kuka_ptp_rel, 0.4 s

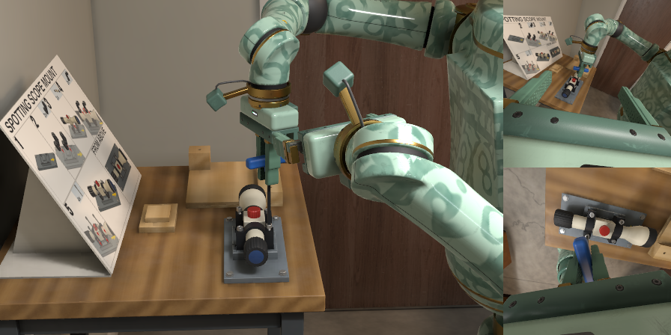R joints 107 13 -93 94 -116 107 21, 455 -5 154, 1 0 -100, 43 -90 0, 15. L joints 20 63 18 113 -68 90 -67, 396 285 327, 19 -96 -18, -97 -21 10, 110. Torso joints 320. Base. Camera 510 1241 666, -2 -93 -37, -100 3 -1

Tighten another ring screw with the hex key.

R: PTP_REL {A1 -3.86, A2 -0.41, A3 4.58, A4 -0.47, A5 -6.95, A6 6.96, A7 48.01}
R: GRIP(0.0)
